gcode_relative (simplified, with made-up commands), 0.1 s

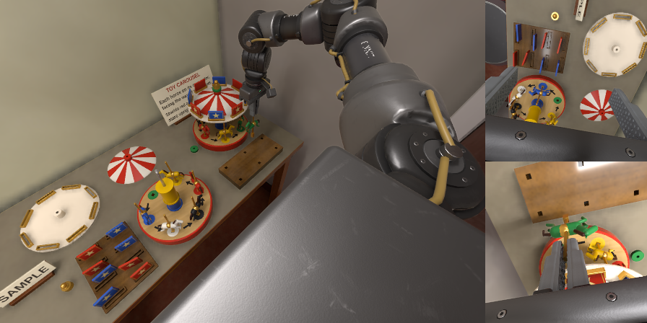R 528 -539 223, 1 0 -100, -4 100 0, 5. L 600 199 423, 0 0 -100, 100 -3 0, 110. Base. Camera 102 -54 764, 43 -43 -80, -71 -71 0

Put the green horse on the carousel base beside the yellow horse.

T1 G91 G1 X1.6 Y26.3 Z6.2 A-0.1 B0.0 C1.0 S0.0
